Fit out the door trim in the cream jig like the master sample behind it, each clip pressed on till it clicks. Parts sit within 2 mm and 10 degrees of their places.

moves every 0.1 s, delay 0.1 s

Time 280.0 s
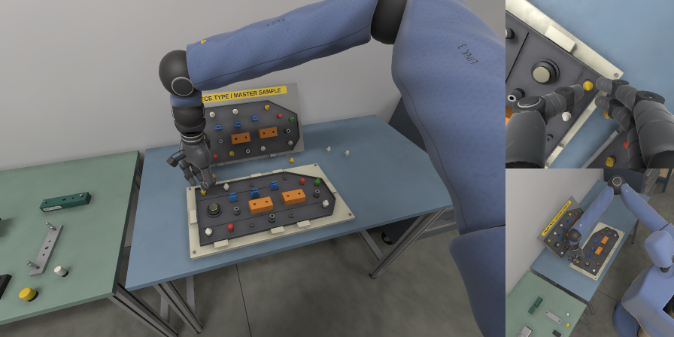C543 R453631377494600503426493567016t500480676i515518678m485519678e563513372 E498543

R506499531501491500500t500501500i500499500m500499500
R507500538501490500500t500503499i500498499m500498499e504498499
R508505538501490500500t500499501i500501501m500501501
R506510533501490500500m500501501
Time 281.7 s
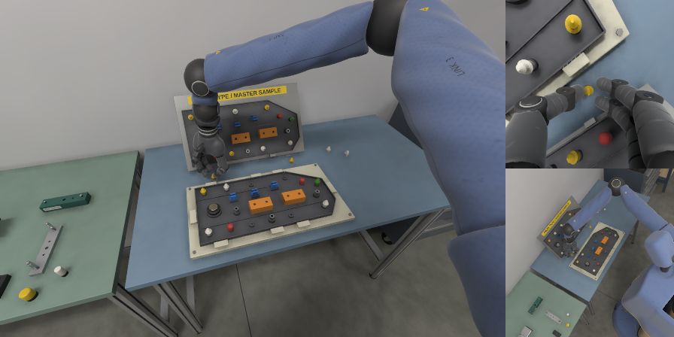C543 R458645399493600503410492543015t500481677i515518678m485519678e564520373 E498543

R499505499t500505500i500495500m500495500
R499502499t500505500i500495500m500495500
Rt500505500i500495500m500495500
Rt500499500i500495500m500499500
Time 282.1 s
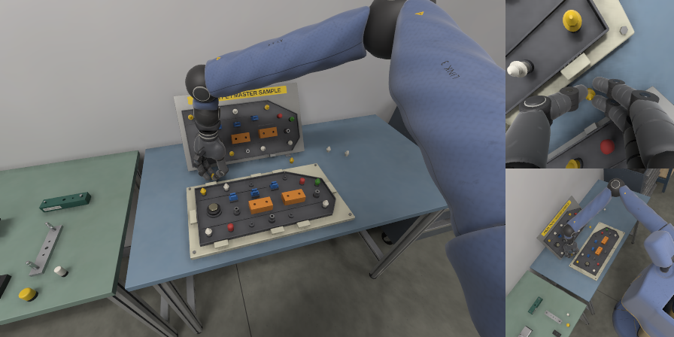C543 R458647399493600503410492543004t500486677i515513678m485514678e564521374 E498543

Rt500502499i500499499m500498499
Rt500505498i500498499m500495498
Rt500506498i500499499
R499496499i500498499m500495498
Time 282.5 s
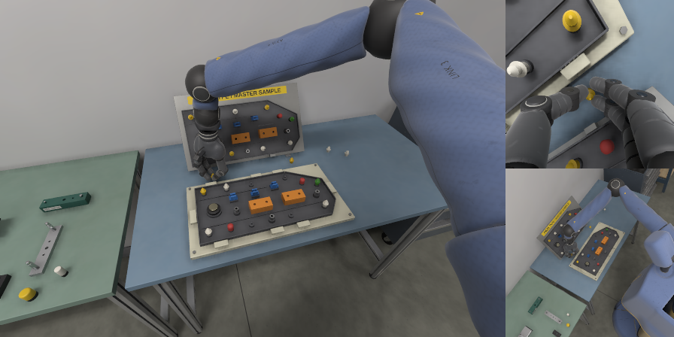C543 R458647399493600503410492543001t500488677i515509677m485513679e564521374 E498543

R499493499m500494498
R499487499
R499482499
R499482499
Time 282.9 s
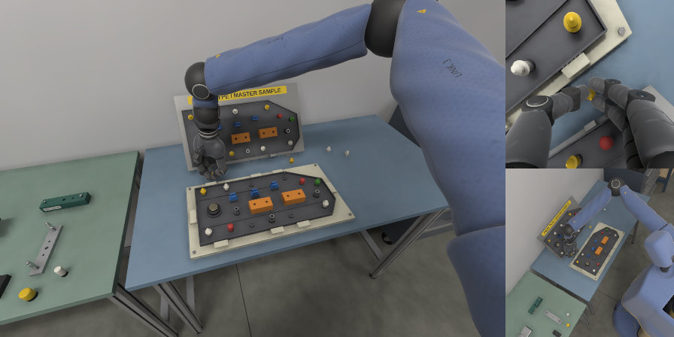C543 R458643399493600503410492543000t500488676i515507677m485513679e565519373 E498543

R499486499
R500492499
hold
R499499499
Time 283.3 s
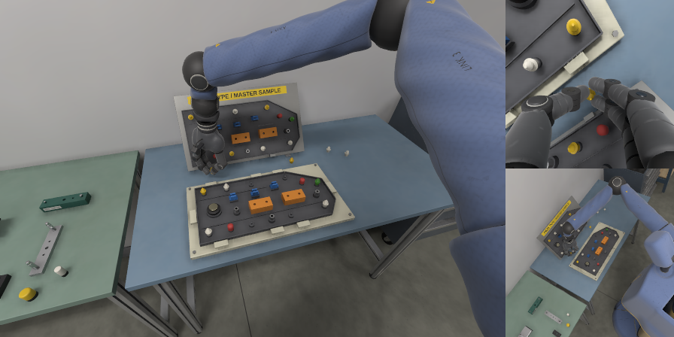C543 R458639399493600503410492543000t500488676i515507677m485513679e565517372 E498543

hold
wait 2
R500493499
R502487498e503491497
R511482498
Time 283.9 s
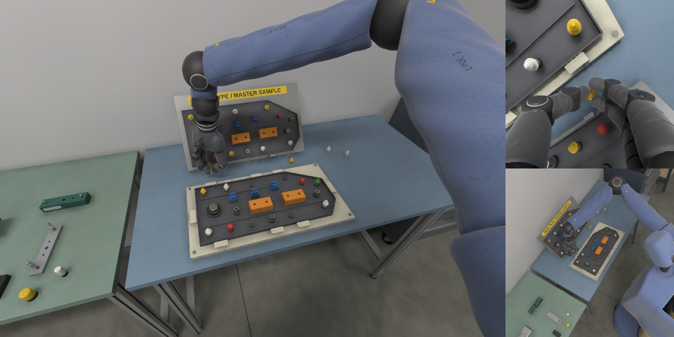C543 R458637399493600503410492543000t500488676i515507677m485513679e566515372 E498543

R521482497
R533487497
R539494496500499500500e539496493
R546499495e544497491
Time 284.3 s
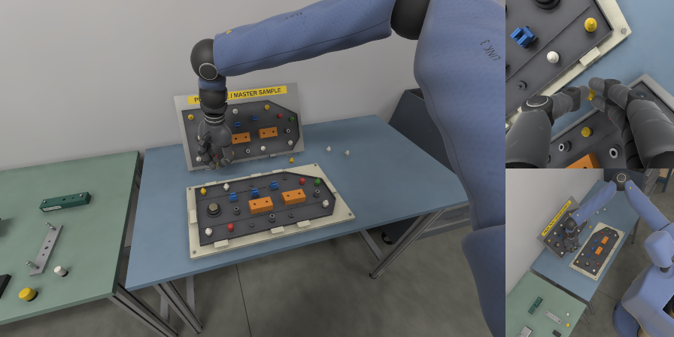C543 R469632398493600504410492543000t500488676i515507677m485513679e578511369 E498543

R550499495e547499489
R554499495e551502487
R553499494e550501485
R553499494e549501483
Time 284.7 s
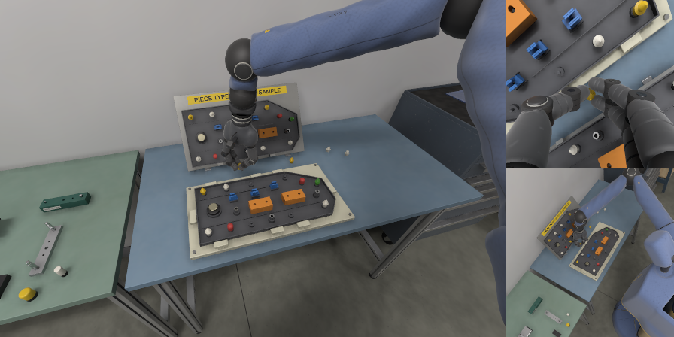C543 R487632396492600504410491543000t500488676i515507677m485513679e593510365 E498543

R553499495e549502481
R551499496500500500500e546503480
R547499495
R540499496
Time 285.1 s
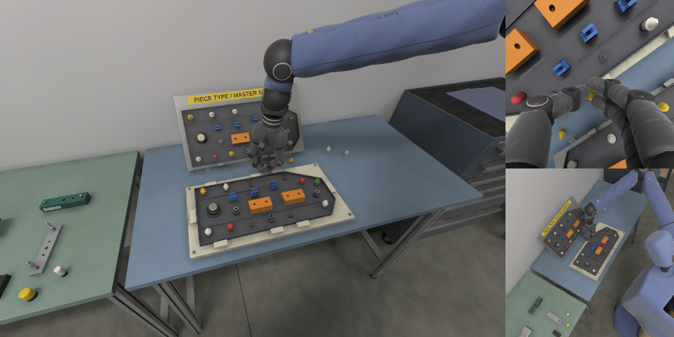C543 R511632395492600504410491542000t500488676i515507677m485513679e618511354 E498543

R531499496
R522502497
R514505498
R507509499e505506499
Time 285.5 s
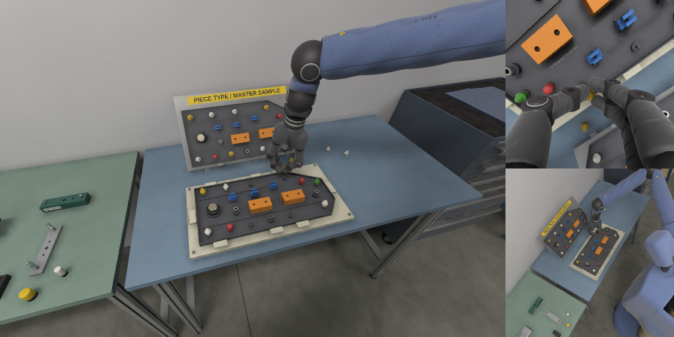C543 R524633394492600504410491542000t500488676i515507677m485513679e627513350 E498543

R502509499e501504501
R499507499
R499503499
hold
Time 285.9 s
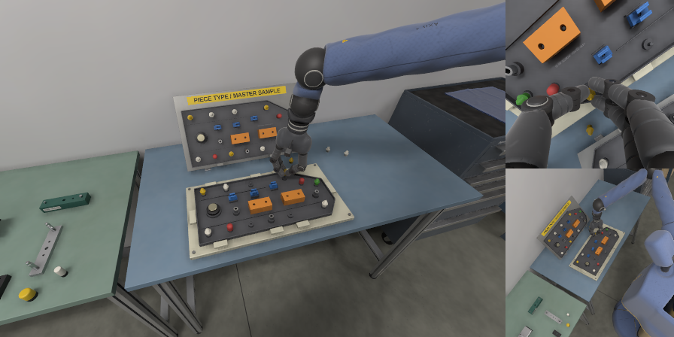C543 R525636393492600504410491543000t500488676i515507677m485513679e627514350 E498543

hold
R499499499
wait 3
R499501499
R499503499
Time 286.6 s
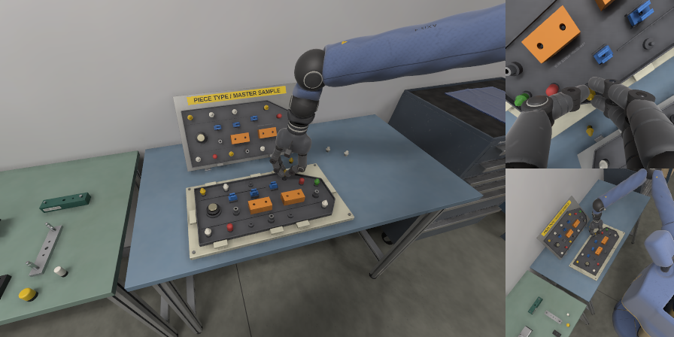C543 R525637394492600504410491543000t500488676i515507677m485513679e627514350 E498543

R499504499
R499503499
R499502499
R499502499501500500500
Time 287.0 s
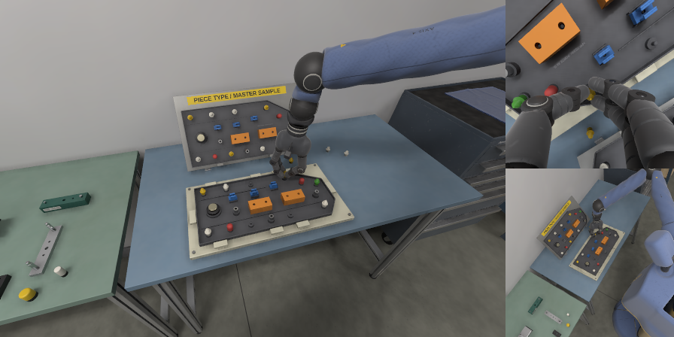C543 R525639394492600504410491543000t500488676i515507677m485513679e626516351 E498543

hold
hold
hold
R499502499
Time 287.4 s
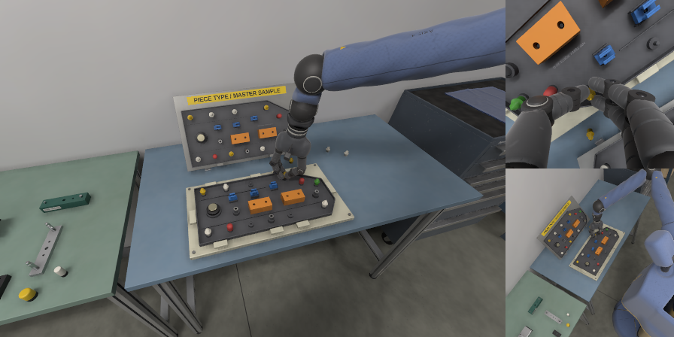C543 R525639394492600504410491542000t500488676i515507677m485513679e627516351 E498543

R499505499
R499507499
R499509499
R499510499
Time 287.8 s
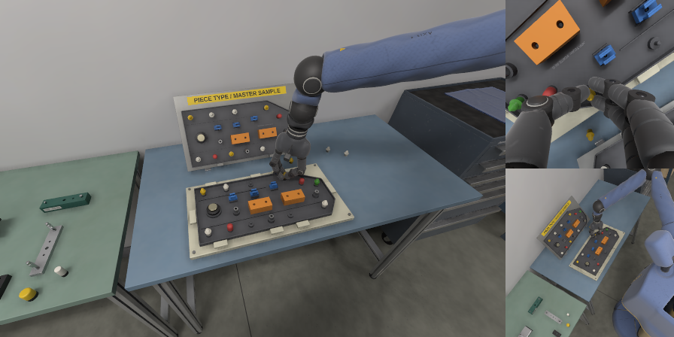C543 R525640394492600505410491542000t500489676i515507677m485513678e627517351 E498543

R499511499
hold
hold
R499505499m500495499
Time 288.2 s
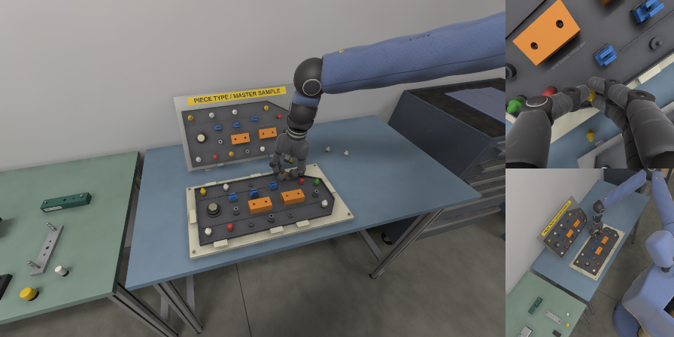C543 R525641395492600505410491542000t500489675i515507677m485513678e627517352 E498543

R499501499t500501500i500503501m500498500
R499500499t500494501i500508501m500503500
R499499499t500490501i500512501m500507500
R499496499t500490501i500510501m500507500e500497499
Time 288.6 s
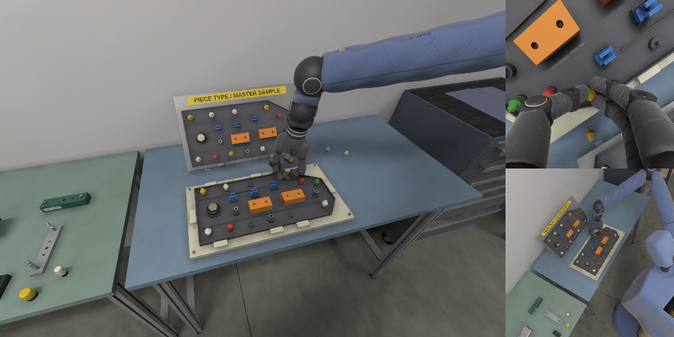C543 R525640394492600505410491543007t500485676i515514678m485515678e627517351 E498543

R499492499t500491501m500506500
R499486498t500497500m500502500
R499483498t500501500i500499500
R500480501t500505499i500497499m500497500
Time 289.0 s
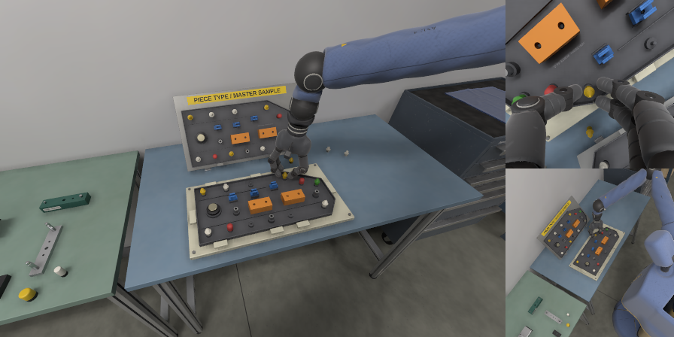C543 R525636394492600505410491542019t500478677i515519678m485520678e627514350 E498543

R502481506t500503500i500499500m500498500
R505487516t500502500i500498500
R508494526t500499500i500501500e497498501
R512498538e494501504
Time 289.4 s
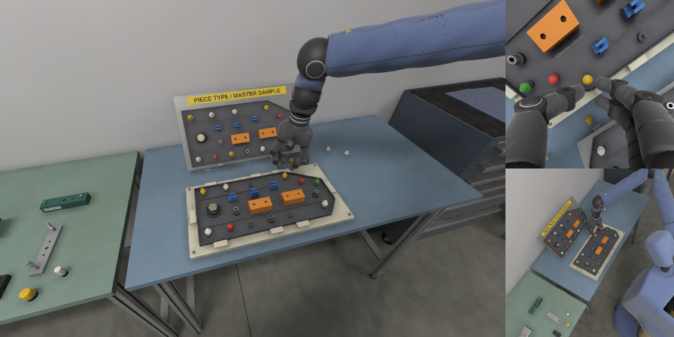C543 R527631400492600504410491542014t500481676i515517678m485518678e627512349 E498543

R515500544i500501500e493502505
R515503543e492506507
R513508538500500499500
R509515526
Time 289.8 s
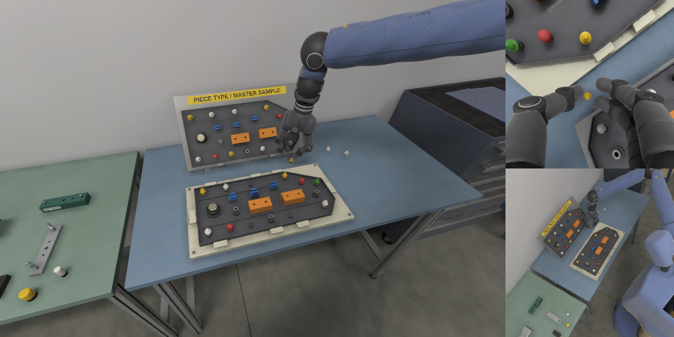C543 R534633418492600503410492543016t500480676i515518678m485518678e623513352 E498543

R505520516
R501517506
R500511501
R499504499
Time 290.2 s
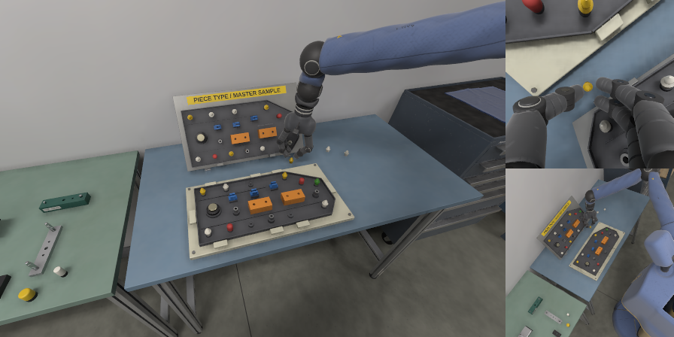C543 R535640422493600503410492542016t500480676i515518678m485518678e622517354 E498543

hold
hold
R499503498
R499508498
R499512498
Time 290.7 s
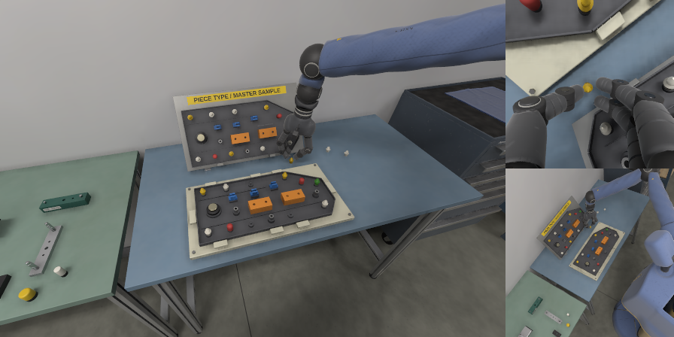C543 R535642422493600503410492543016t500480676i515518678m485518678e622519354 E498543

R498512499t500503500i500496500m500497500
R498509499t500504500m500496500e498506503
R499505499i500495500m500496500e498503502
Rt500504500i500495500m500496500
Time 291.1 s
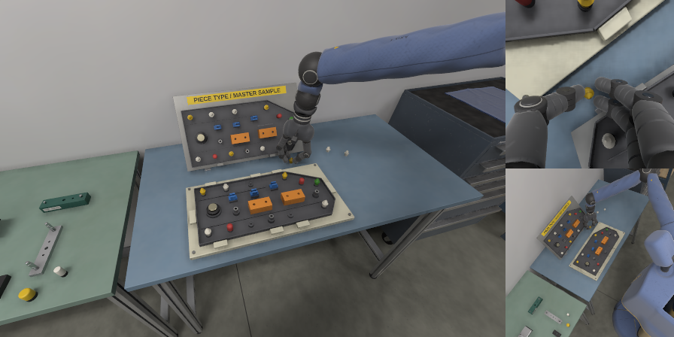C543 R535646422493600503410492543011t500482676i515516678m485516678e622521355 E498543

Rt500504500i500495500m500496500
Rt500504500i500495500m500496500
Rt500499500i500495500m500501500
Rt500501499i500499499m500499499
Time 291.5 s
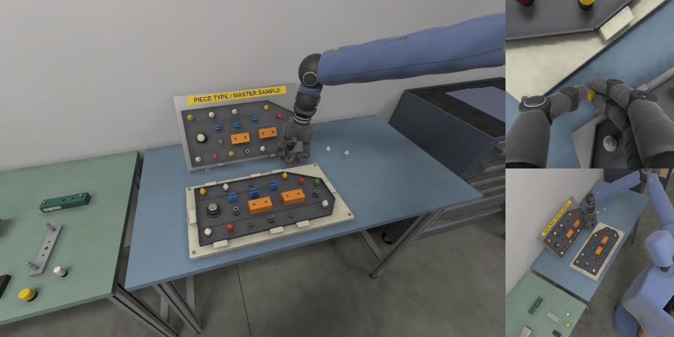C543 R535647422493600503410492543002t500486677i515510678m485513678e622521355 E498543

Rt500504498i500499498m500496498
R499496499
R499492499
R499486499
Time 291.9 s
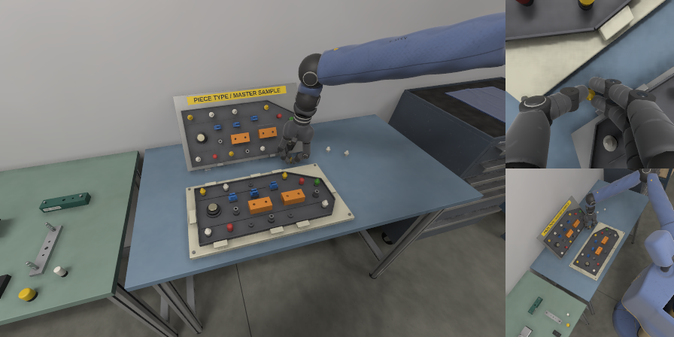C543 R535646422493600503410492543001t500487676i515508676m485513678e622520355 E498543

R499482499
R499482499
R499486499
R499492499
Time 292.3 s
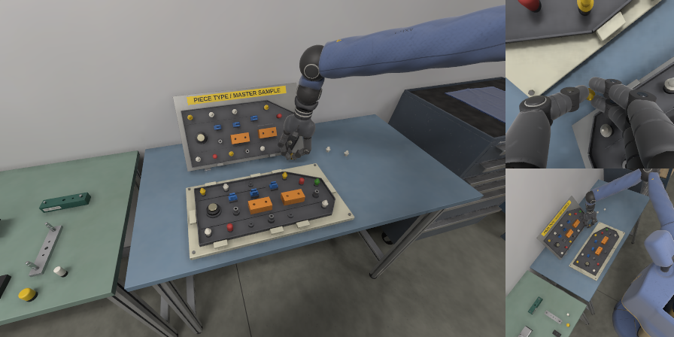C543 R535640422493600504410492543000t500487676i515508676m485513678e622517354 E498543

R499496499
hold
hold
R499492498
R498485497
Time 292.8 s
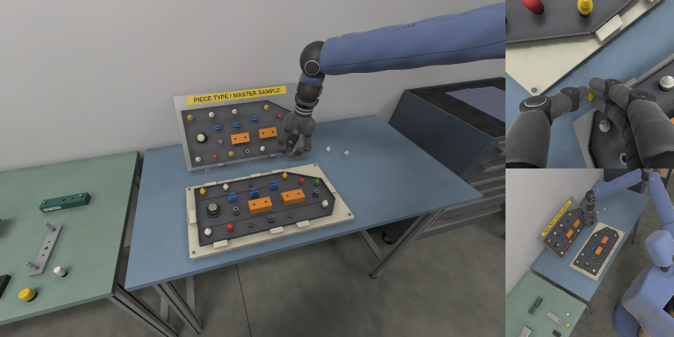C543 R535639422493600503410492543000t500487676i515508676m485513678e622517354 E498543

R494476490e499487496
R489472482
R484477472
R481488464
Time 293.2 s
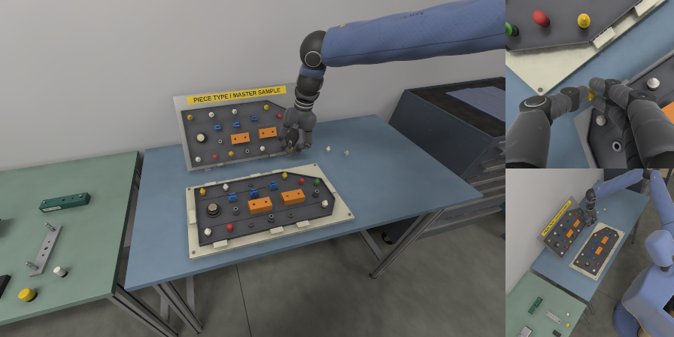C543 R532629417493600504410492543000t500487676i515508676m485513678e623511351 E498543

R477496456e501498499
R475499453e498497500
R473499451499500500500e497498501
R473499450e495500503
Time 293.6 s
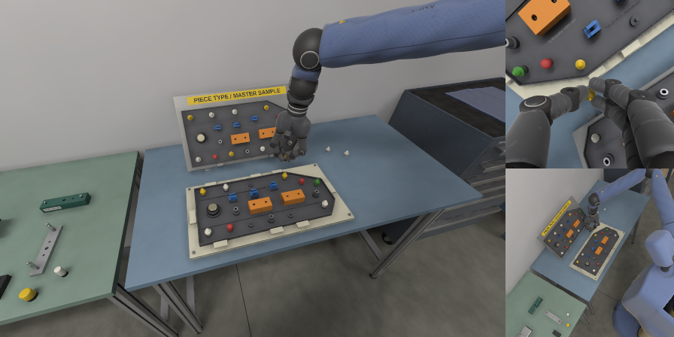C543 R524628402493600504410492543000t500487676i515508676m485513678e623509350 E498543

R473499449e493499504
R474499450e490498505
R473499450e488499506
R473498451e485498507
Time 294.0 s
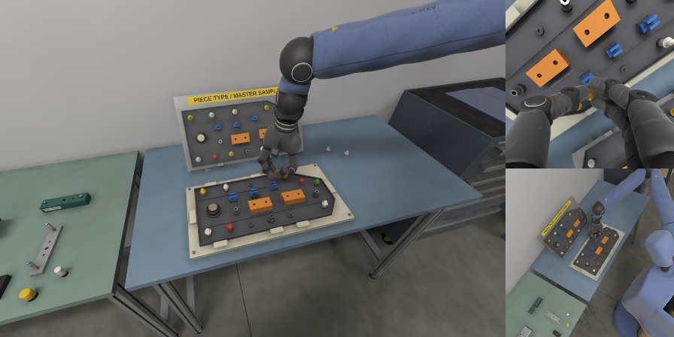C543 R512628379493600504410492543000t500487676i515508676m485513678e618507353 E498543

R474499451e482498508
R474499452499500500500e480497509
R475499454e478498510
R478500458e479498509
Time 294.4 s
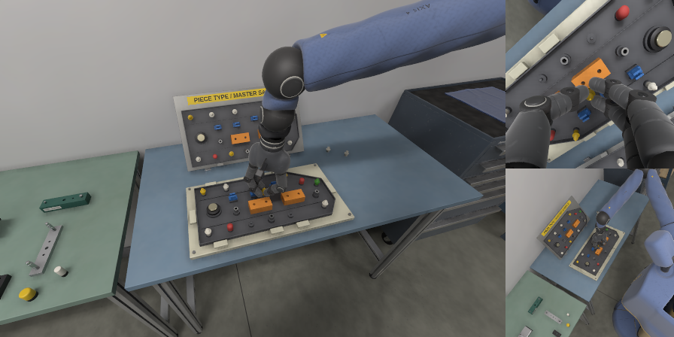C543 R503628361493600504410492543000t500487676i515508676m485513678e611505356 E498543

R482501466
R485503473
R490510483
R494517489499500500500
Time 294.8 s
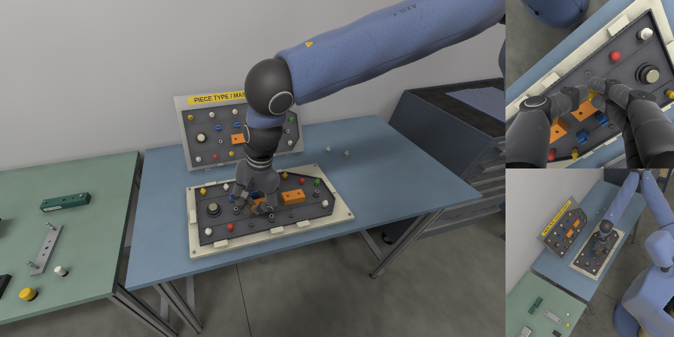C543 R495629346493600504410492543000t500487676i515508676m485513678e600505361 E498543

R497518495
R499513498
R500507499
R499503499
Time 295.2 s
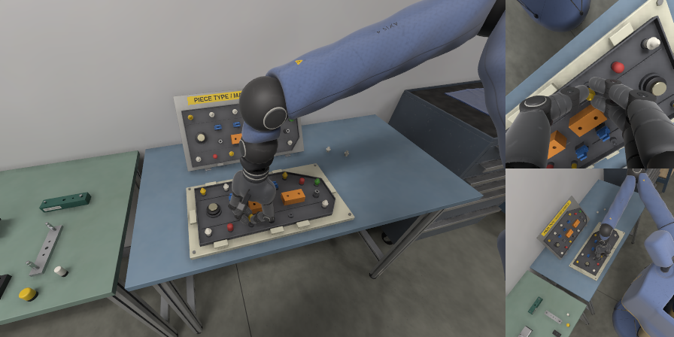C543 R494635344493600503410492543000t500487676i515508676m485513678e599509363 E498543

R499501499
hold
hold
R499499499
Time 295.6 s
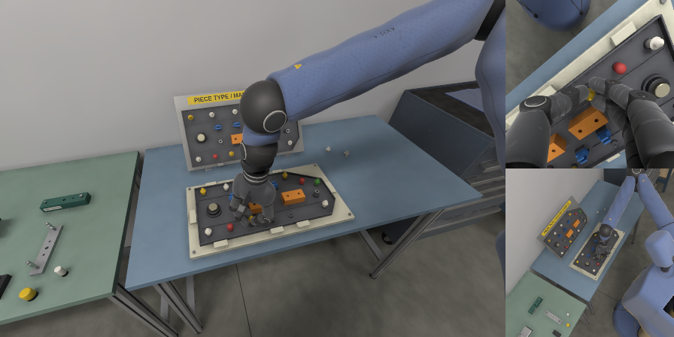C543 R494637344493600503410492543000t500487676i515508676m485513678e599510363 E498543

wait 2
R499500499m500496499
R499502498e501501500
R499503498
R499502499
R499503499
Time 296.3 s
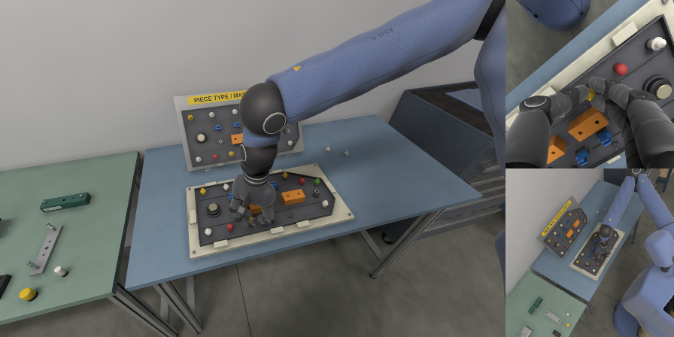C543 R494638344493600503410492543000t500487676i515508676m485512678e598511364 E498543

R499503499
hold
hold
R499499499
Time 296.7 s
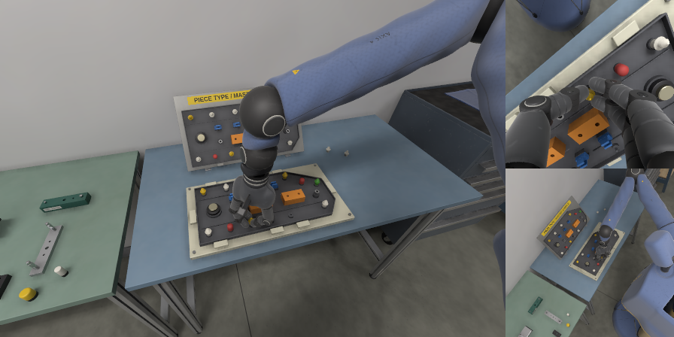C543 R494639344493600503410492543000t500487676i515508676m485513678e598512364 E498543

hold
hold
R499502499
R499505499
